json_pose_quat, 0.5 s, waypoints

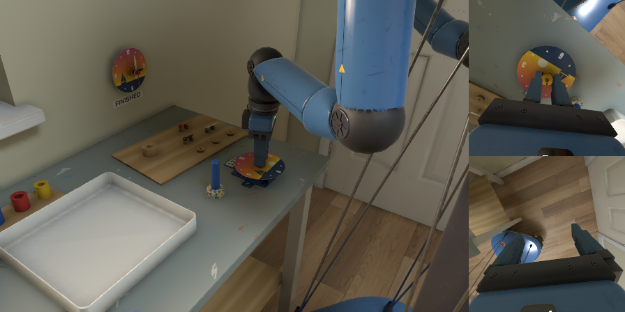R 545 -240 147, 16 5 -99, 43 -90 3, 94. L 309 223 49, -1 0 -100, -85 53 0, 22. Base. Camera -411 560 544, 80 -30 -53, -34 -94 2
{"right": {"position": [0.545, -0.240, 0.147], "rotation": [0.006, -0.972, -0.219, -0.085], "gripper": 0.094}, "left": {"position": [0.309, 0.223, 0.049], "rotation": [0.003, 0.485, -0.875, 0.000], "gripper": 0.022}, "base": [0.000, 0.000, 0.000]}

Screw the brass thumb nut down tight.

{"left": {"position": [0.310, 0.224, 0.049], "rotation": [0.003, -0.026, -1.000, 0.002], "gripper": 0.017}}
